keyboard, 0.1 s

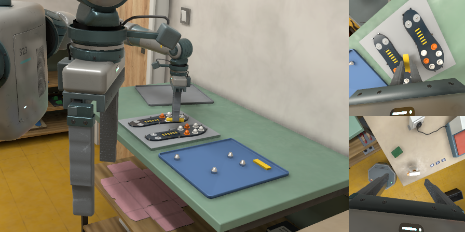R -86 274 471, 0 100 0, -5 0 -100, 128. L 41 532 1393, 1 100 0, -11 0 99, 19. Base. Camera 595, 2 36 93, 100 -7 0

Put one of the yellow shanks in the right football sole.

L> a17 w11 q5 x19
